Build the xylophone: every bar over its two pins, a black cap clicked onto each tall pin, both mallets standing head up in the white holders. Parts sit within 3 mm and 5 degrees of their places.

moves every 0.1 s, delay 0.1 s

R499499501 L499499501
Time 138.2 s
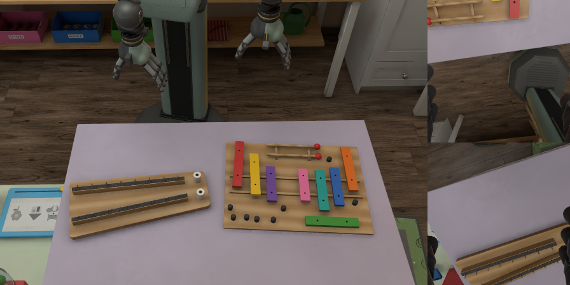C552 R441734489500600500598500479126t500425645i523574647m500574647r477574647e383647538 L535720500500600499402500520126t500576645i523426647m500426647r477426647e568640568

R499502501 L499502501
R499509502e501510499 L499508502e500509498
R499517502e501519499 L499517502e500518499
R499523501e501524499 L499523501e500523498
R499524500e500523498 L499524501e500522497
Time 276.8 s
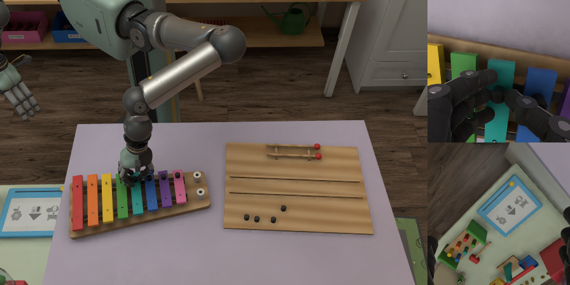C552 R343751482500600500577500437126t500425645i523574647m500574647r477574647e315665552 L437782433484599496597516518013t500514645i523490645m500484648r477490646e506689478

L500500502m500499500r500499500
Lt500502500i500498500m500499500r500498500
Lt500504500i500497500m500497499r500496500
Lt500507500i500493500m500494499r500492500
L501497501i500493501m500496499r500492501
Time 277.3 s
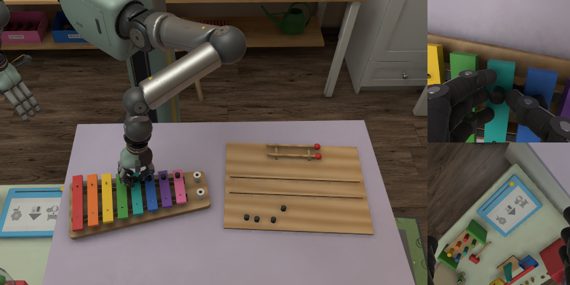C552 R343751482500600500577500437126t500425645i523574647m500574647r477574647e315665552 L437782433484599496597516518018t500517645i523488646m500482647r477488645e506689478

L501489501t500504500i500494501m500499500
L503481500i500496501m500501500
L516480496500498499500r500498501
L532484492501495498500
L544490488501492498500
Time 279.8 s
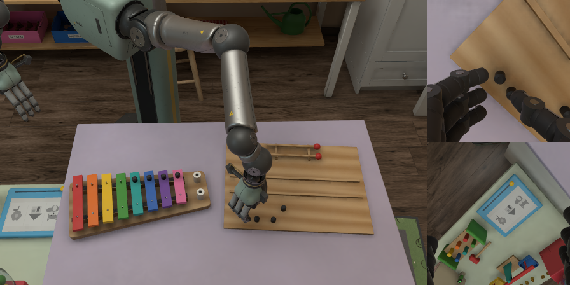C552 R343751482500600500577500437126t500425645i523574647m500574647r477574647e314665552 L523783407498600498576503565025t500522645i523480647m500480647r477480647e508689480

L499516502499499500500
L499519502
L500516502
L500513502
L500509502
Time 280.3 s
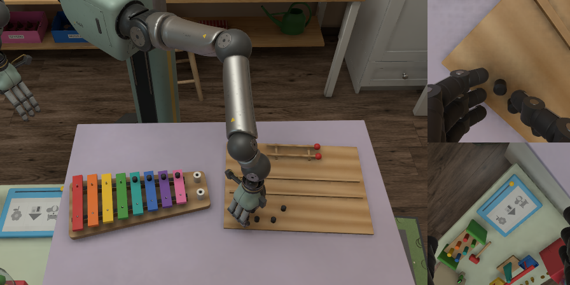C552 R343751482500600500577500437126t500425645i523574647m500574647r477574647e314665552 L523793407498600497576504565025t500522645i523480647m500480647r477480647e510694480

L500504502
hold
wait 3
Lt500496500i500504500m500504500r500504500
Lt500495500i500505500m500505500r500505500
Lt500495500i500505500m500505500r500506500
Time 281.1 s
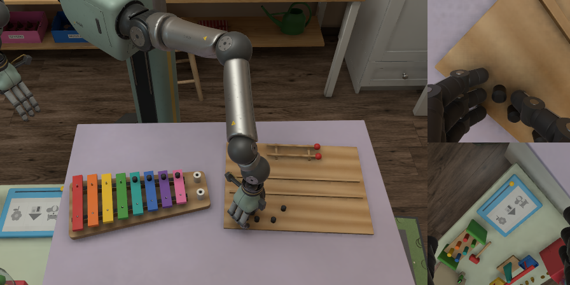C552 R343751482500600500577500437126t500425645i523574647m500574647r477574647e314665552 L523794407498600497576504565022t500521645i523482647m500481647r477482647e510695480

Lt500495500i500505500m500506500r500505500
Lt500498500i500501500m500501500r500501500
Lt500494498i500503499m500503499r500503499
Lt500491496i500504498m500505498r500504498
Lt500490496i500505498m500506498r500505498
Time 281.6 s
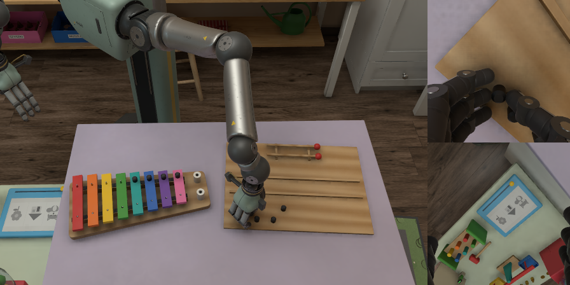C552 R343751482500600500577500437126t500425645i523574647m500574647r477574647e314665552 L523794407498600497576504565013t500516645i523487646m500485647r477487646e510695480

L499494502m500507498
L499485502m500509497r500503499
L497473502i500502500
L492462504t500494498m500511496e493478504
L479462507500502501500
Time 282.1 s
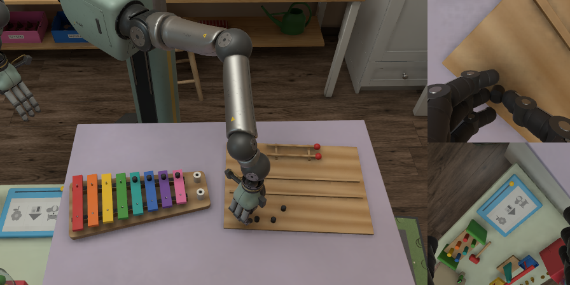C552 R343751482500600500577500437126t500425645i523574647m500574647r477574647e314665552 L522786407498600497576504565011t500513644i523492645m500484647r477492645e509688482

L463473511500506500500
L452485514501508500500
L448494515500509500500
L447497515500509500500
L447497515500508501500t500495498
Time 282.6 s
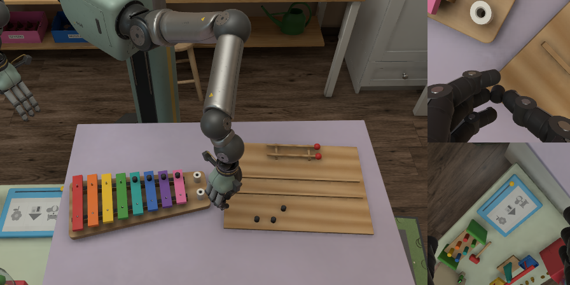C552 R343751482500600500577500437126t500425645i523574647m500574647r477574647e315665552 L500776413498600497583503555011t500513644i523492645m500484647r477492644e509681487

L447497515500508501500
L447498515500509500500e494499493
L448498515500509500500e492499490
L447497515500509501500
L448497515500508501500
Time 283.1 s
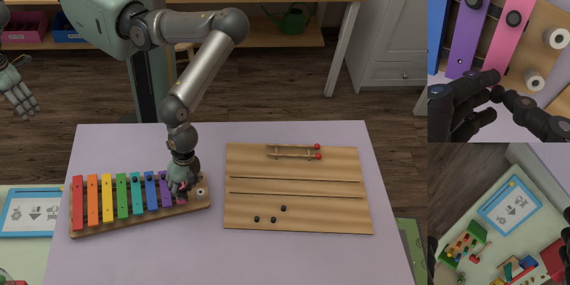C552 R343751482500600500577500437126t500425645i523574647m500574647r477574647e315665552 L471775420498600497591503541011t500513644i523492645m500484647r477492644e507681484

L448498515501508500500
L448498515500508500500
L447498515500509501500e476492482
L448497514500509501500
L451497514500508501500
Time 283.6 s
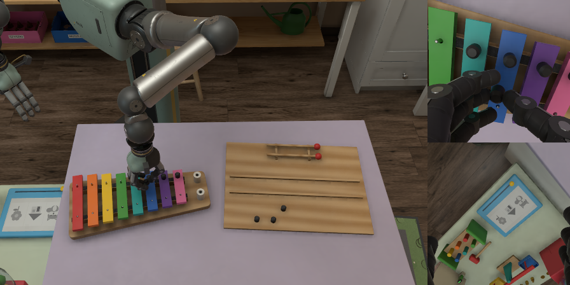C552 R343751482500600500577500437126t500425645i523574647m500574647r477574647e315665552 L442775427497600498596503526011t500513644i523492645m500484647r477492644e496678475

L459500512500506501500
L472504508
L485504505500501501500
L495501503
L499499502
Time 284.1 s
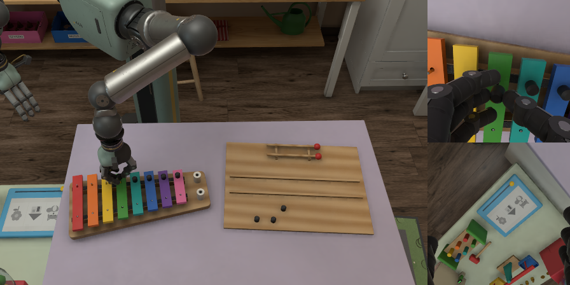C552 R343751482500600500577500437126t500425645i523574647m500574647r477574647e315665552 L426776431497600498598503519011t500513644i523492645m500484647r477492644e487675470

Lt500496499m500511496
hold
L501501500499501504500
L504506501498501510500
L504509502498500511500
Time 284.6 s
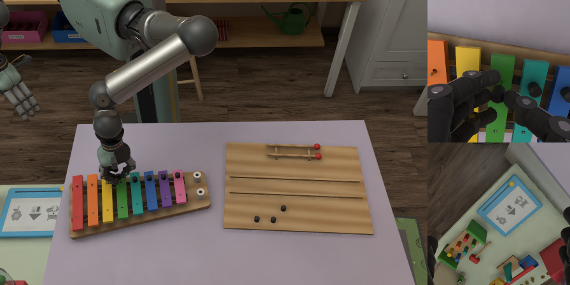C552 R342751482500600500577500437126t500425645i523574647m500574647r477574647e315665552 L426777431490599497598511518011t500514645i523492645m500485647r477492644e493680471

L502509502r500500501
L500507501499500501500t500496499i500499501m500509497
L499506501r500499501
L499504502m500508497
L500502502t500496499i500499500m500507498
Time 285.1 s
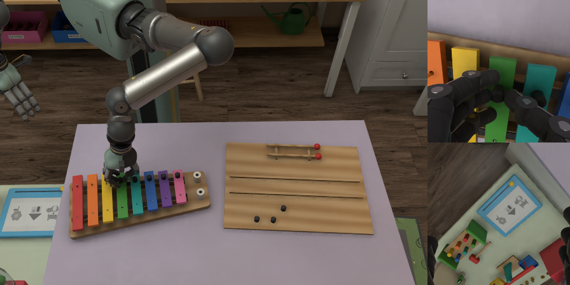C552 R342751482500600500577500437126t500425645i523574647m500574647r477574647e315665552 L426782431485599496597516518011t500515645i523491646m500485647r477492645e498685472

Lt500497499m500506498r500499500
L500499501t500498499i500499500m500505498r500498500
Li500498500
Lt500499499i500499500m500503499r500499500
L500500501t500499500i500501500m500500501r500501500
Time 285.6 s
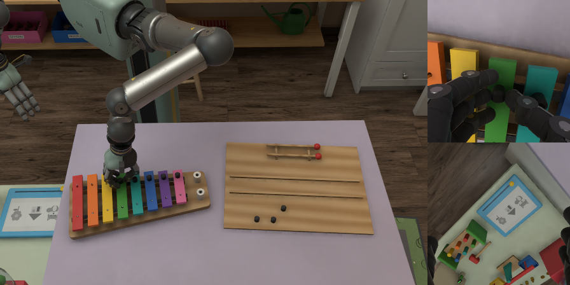C552 R343751482500600500577500437126t500425645i523574647m500574647r477574647e315665552 L426782431485599496597516518012t500515645i523490646m500485647r477490645e498685472

Lt500500501i500501500m500499500r500501500
Lt500501500i500499500m500499500r500499500
Lm500499499
Lt500502500i500498500m500499500r500498500
Lt500506500i500494500m500495500r500495500
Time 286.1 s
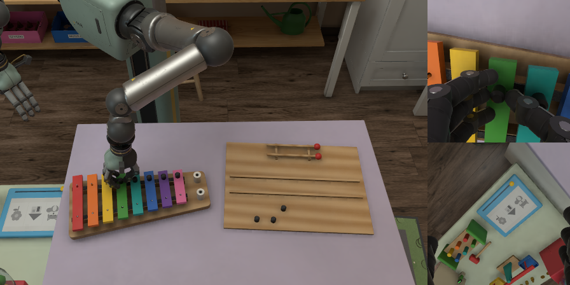C552 R343751482500600500577500437126t500425645i523574647m500574647r477574647e315665552 L426782431485599496597516518016t500516645i523489646m500483647r477489646e497685471

Lt500506500i500492501m500495500r500492501
L500494502i500492501m500497500r500492501
L501486502t500502500
L509481499
L522481495500500499500m500501499
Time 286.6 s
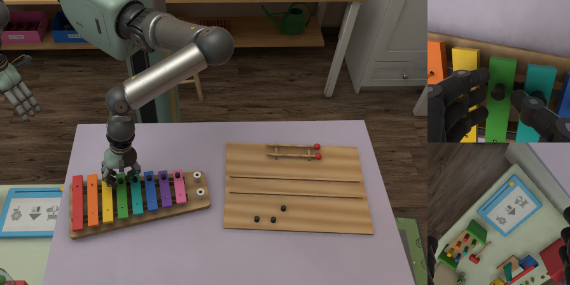C552 R343751482500600500577500437126t500425645i523574647m500574647r477574647e315665552 L428778431485599496597516518025t500522645i523481647m500479647r477481646e499684473

L535486492r500499500
L545493490501500499500
L550498488501500498500e515501516
L550500488500500497500e510494516
L551499489500500497500e508492515
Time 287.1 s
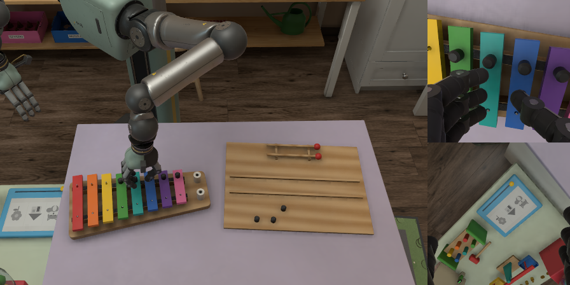C552 R343751482500600500577500437126t500425645i523574647m500574647r477574647e315665552 L449774426486599497597514518024t500522645i523481647m500480646r477480646e508686482

L551499489e506492513
L549499489500500498500
L550499488500500497500
L550499488
L550499488500500498500
